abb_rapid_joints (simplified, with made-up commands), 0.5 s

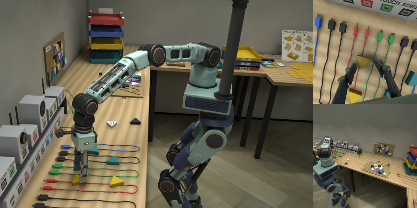R joints -54 76 13 40 -16 59 22, 416 603 42, 8 7 -99, 67 -75 0, 64. Torso joints 360. Base. Camera -25 1461 788, 17 -89 -43, -97 -22 7
MoveAbsJ [-53.9,76.3,12.7,39.7,-16.4,59.4,22.4], v10, fine, tool0;
g_MoveTo 63.7;
Set_torso [360.5];
Set_base [0.0,0.0,0.0];

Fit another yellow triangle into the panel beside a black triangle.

MoveAbsJ [-53.9,77.5,12.5,38.9,-16.4,59.0,22.2], v30, fine, tool0;
